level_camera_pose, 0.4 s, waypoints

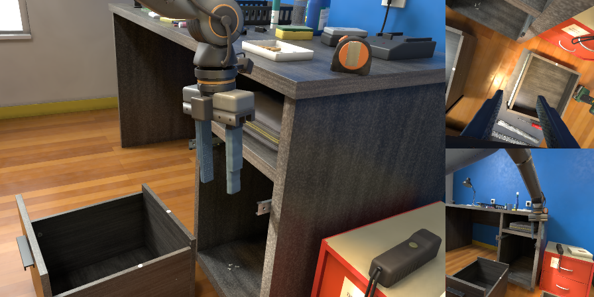R 13 340 601, 8 99 -8, 69 -12 -71, 58. Camera 927, 2 42 91, 100 -5 0
R503585400508599492569488429058

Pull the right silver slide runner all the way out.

R515593416538590520549499413055
